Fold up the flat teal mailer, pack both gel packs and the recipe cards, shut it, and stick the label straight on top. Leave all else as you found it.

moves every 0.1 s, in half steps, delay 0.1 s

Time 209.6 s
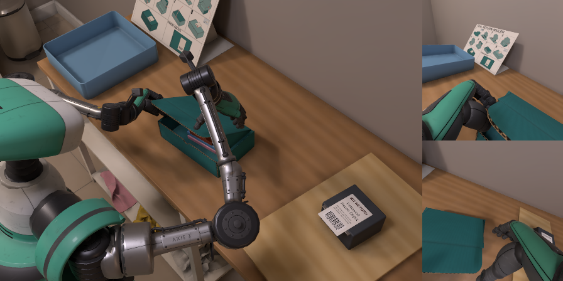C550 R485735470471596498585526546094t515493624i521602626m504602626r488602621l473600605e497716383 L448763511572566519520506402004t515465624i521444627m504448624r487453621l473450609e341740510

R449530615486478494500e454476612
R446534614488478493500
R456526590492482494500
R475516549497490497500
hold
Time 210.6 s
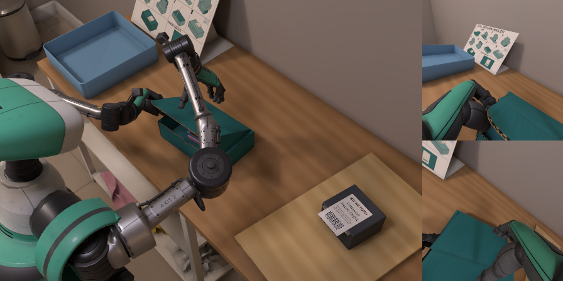C550 R475741492477596484578528556094t515493624i521602626m504602626r488602621l473600605e485712406 L448763511572566519520506402004t515465624i521445626m504448624r487453621l473450609e341740510

R503516495 L499500498t500499500i500499500
R504520493 L499498498t500501500m500499500r500499500l500499500
R504520493 Lt500502500i500499500m500498500r500498500l500498500
Lt500503500i500499500m500497500r500497500l500497500
R501504498 L499496498i500498499m500496500r500496500l500496500
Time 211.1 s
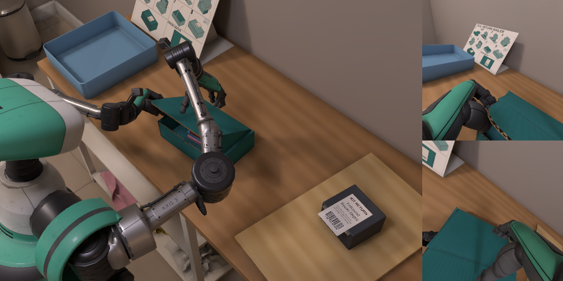C550 R475745491477596484578528556094t515493624i521602626m504602626r488602621l473600605e487715404 L448763511572566519520506402009t516467625i521442627m504446624r487451621l473448609e341740510

Lt500508500i499493498m500490501r500487500l500491500
Li499489498m500489501r500482501l500483500
L498498499t499504500i500490499m500491501r500486501l500487500
L495496497i500496501m500495501r500492500l500491500
L487490491i501500501
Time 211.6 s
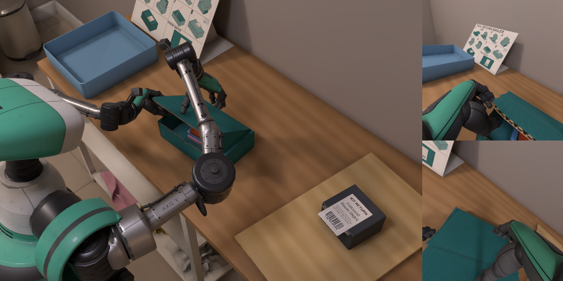C550 R476745491477596484578528556094t515493624i521602626m504602626r488602621l473600605e487714404 L448762511572566519520506402027t515474625i521431625m504434625r487434622l473432610e341740510

R500500500501500498500 L476484488500502500500i500502500r500499500
L456476492500512500500
L442472503500524500500
L436476531502538506500
L442484559503550512500
